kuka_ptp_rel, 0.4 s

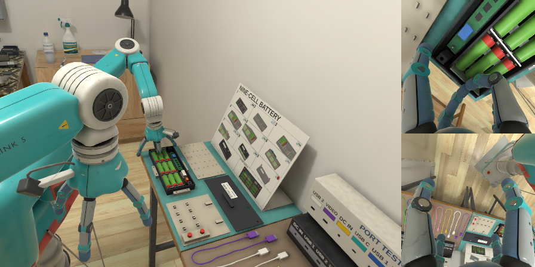R joints 151 75 -105 106 138 -99 -33, 344 -238 329, 0 0 -100, 0 100 0, 126, tips 0 -73 123, 72 0 123, 0 72 123, -72 0 123. L joints 112 96 -113 142 -94 74 2, 323 366 29, 7 15 -99, 46 -88 -10, 0, tips 0 5 111, 76 0 122, 0 -6 111, -76 0 122. Torso joints 306. Base. Camera 484 -544 699, 1 85 -53, 99 6 11

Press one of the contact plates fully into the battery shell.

L: PTP_REL {A1 -0.47, A2 -0.13, A3 -0.16, A4 0.59, A5 -1.45, A6 -0.16, A7 1.06}
